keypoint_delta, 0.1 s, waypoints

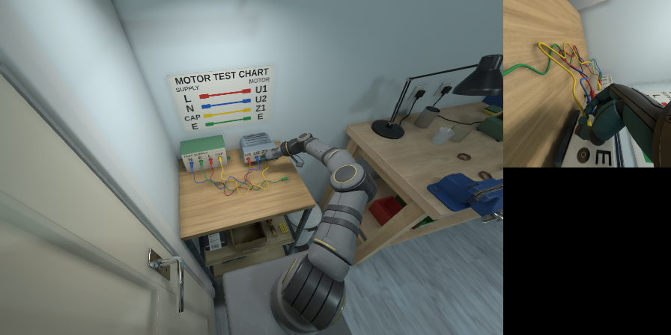R 65 636 630, -30 83 47, -94 -18 -29, 0, tips 15 27 92, 16 42 91, 6 36 62. Base. Head -14 48. Camera 694, 0 74 67, 100 0 0

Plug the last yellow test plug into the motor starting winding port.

R502501498504502501496500499t501512494i501494496m500500498 B501500500 E502500
